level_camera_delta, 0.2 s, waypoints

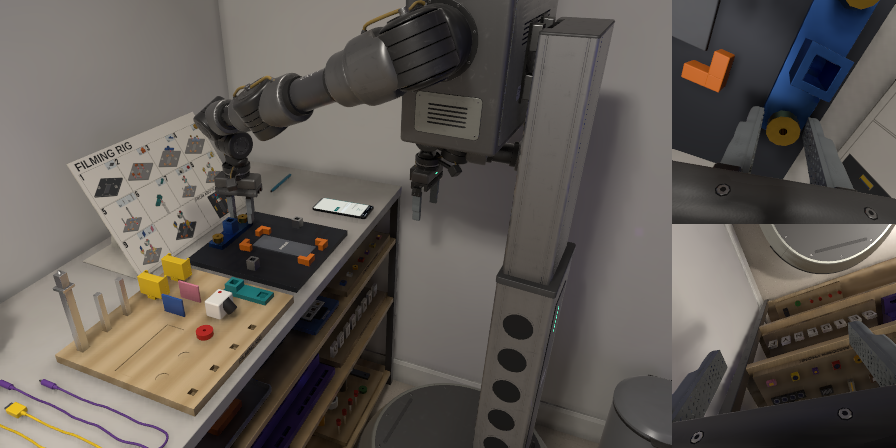R 234 677 1334, 0 100 0, -51 0 -86, 110. L -260 661 1260, 0 100 0, -98 0 22, 37. Base. Camera 703, -1 48 88, 100 2 0

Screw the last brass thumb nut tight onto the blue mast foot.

R500500500 L500500500500441500500 B500500500
